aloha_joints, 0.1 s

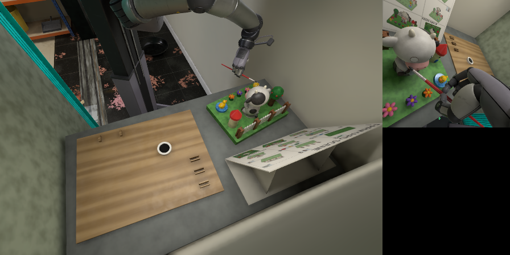R joints 113 17 43 84 107 85 -13, 515 -136 157, 12 6 -99, -37 -92 -11, 0, tips 15 30 90, 16 44 92, 5 38 54, -8 36 48. Torso joints 827. Base. Camera 411 -794 702, -9 53 -84, 98 19 1
[1.978, 0.301, 0.754, 1.466, 1.871, 1.487, -0.234, 0.00, 0.015, 0.030, 0.090, 0.016, 0.044, 0.092, 0.005, 0.038, 0.054, -0.008, 0.036, 0.048, 0.827, 0.000, 0.000, 0.000]

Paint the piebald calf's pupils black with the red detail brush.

[1.938, 0.278, 0.757, 1.397, 1.896, 1.490, -0.193, 0.00, 0.016, 0.034, 0.088, 0.017, 0.040, 0.089, 0.005, 0.038, 0.054, -0.008, 0.036, 0.048, 0.827, 0.000, 0.000, 0.000]
